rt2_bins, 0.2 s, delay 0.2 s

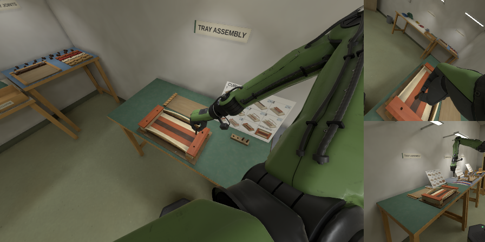R 406 -229 266, 1 1 -100, 70 71 1, 0, tips 15 36 124, 16 56 126, 7 44 65, -10 38 59. Base. Head -23 51. Camera 119 -29 758, 57 -24 -78, -39 -92 0

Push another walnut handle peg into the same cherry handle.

0 128 129 112 128 128 128 255 128 128 128 128 128 128 128 128 128 128 128 128 128 128 128 128 128
